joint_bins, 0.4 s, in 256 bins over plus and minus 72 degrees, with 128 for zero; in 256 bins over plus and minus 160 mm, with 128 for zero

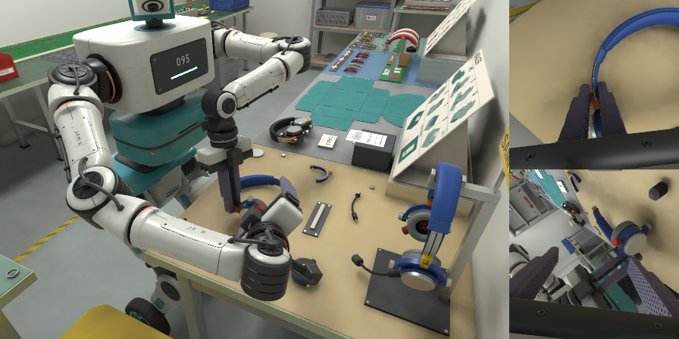R joints 69 33 -62 45 -45 110 -148, 485 -166 145, -46 82 -33, -46 -54 -71, 105. L joints 91 -2 -97 100 -100 79 -93, 359 -112 43, 16 -10 -98, 28 96 -6, 14. Torso joints 288. Base. Camera 746 -636 592, -43 71 -56, 86 52 -1

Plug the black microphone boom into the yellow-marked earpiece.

128 128 128 128 128 128 128 210 129 128 129 129 129 129 128 53 128 128 128 128
